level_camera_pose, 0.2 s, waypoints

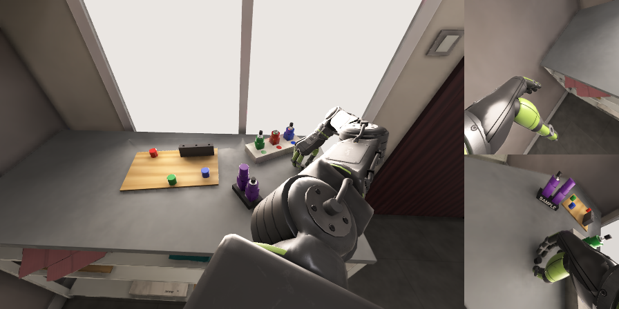R 296 553 562, 1 100 -1, -95 0 -32, 26, tips 15 27 124, 24 67 125, 6 68 125, -10 40 66, -21 39 59. L -548 338 72, 0 100 0, 89 0 -46, 96, tips 15 12 123, 21 -106 124, 4 -106 125, -13 -107 122, -28 -104 102. Base. Head -63 41. Camera 570, 0 66 75, 100 0 0
R574638390501600499405500468026t500500500i500500500m500500500r500500500l500500500 L363585268500600500589500454096t500500500i500500500m500500500r500500500l500500500 B500500500 E500500

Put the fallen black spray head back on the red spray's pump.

R574638390501600499405500468021t500504500i500496500m500495500r500500499
